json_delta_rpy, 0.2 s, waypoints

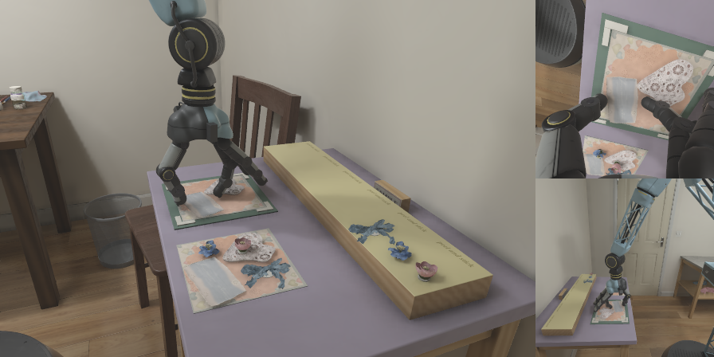R 648 58 31, -5 -2 -100, 89 44 -5, 58, tips 0 -42 176, 30 124 157, 0 39 178, -30 124 157. Base. Camera 708 -638 373, 10 90 -42, 99 -10 1

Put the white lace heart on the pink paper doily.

{"arm": {"position": {"x": 1.2, "y": 3.5, "z": -0.1}, "rotation": {"roll": 0.0, "pitch": -0.1, "yaw": 0.0}, "grip": 0.39, "thumb": {"thumb_x": 0.0, "thumb_y": 0.2, "thumb_z": -0.1}, "index": {"index_x": 0.0, "index_y": -0.6, "index_z": 0.8}, "middle": {"middle_x": 0.0, "middle_y": 0.4, "middle_z": -0.2}, "ring": {"ring_x": 0.0, "ring_y": 0.1, "ring_z": -0.1}}, "base": {"forward": 0.0, "left": 0.0, "turn_left": 0.1}}
